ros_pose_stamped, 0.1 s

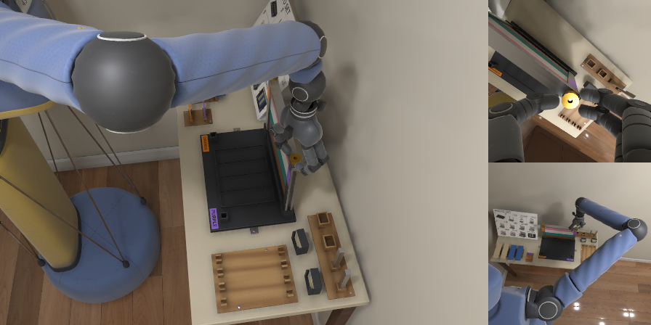R 733 -452 1150, 0 0 -100, 50 -86 0, 31, tips 0 -28 159, 15 25 160, -15 26 160. Base. Camera 455 -1075 2066, 13 57 -81, 97 -22 0
pose: {position: {x: 0.7331, y: -0.4517, z: 1.1497}, orientation: {x: -0.966, y: -0.260, z: 0.001, w: 0.000}}
gripper: {position: 0.0306}
thumb: {thumb_x: 0.0000, thumb_y: -0.0276, thumb_z: 0.1588}
index: {index_x: 0.0152, index_y: 0.0251, index_z: 0.1599}
middle: {middle_x: -0.0152, middle_y: 0.0258, middle_z: 0.1603}
base: {forward: 0.0000, left: 0.0000, turn_left: 0.000}

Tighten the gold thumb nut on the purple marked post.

pose: {position: {x: 0.7326, y: -0.4515, z: 1.1490}, orientation: {x: -0.962, y: -0.271, z: 0.001, w: 0.001}}
thumb: {thumb_x: 0.0000, thumb_y: -0.0275, thumb_z: 0.1588}
index: {index_x: 0.0152, index_y: 0.0252, index_z: 0.1598}
middle: {middle_x: -0.0152, middle_y: 0.0259, middle_z: 0.1603}
